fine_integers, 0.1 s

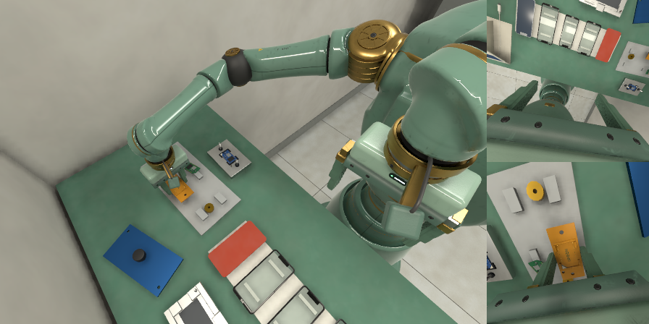R 547 -470 45, 0 0 -100, 100 1 0, 45. L 409 -52 326, 0 0 -100, 0 -100 0, 110. Base. Camera 629 -62 657, -37 -44 -82, -72 69 -5
54742,-46993,4511,22144,22274,21,4495,40902,-5159,32608,-31409,-15,15,11000,0,0,0

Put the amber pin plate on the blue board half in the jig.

54704,-46946,5102,22149,22276,20,3687,40918,-5164,32596,-31412,-14,7,11000,0,2,1
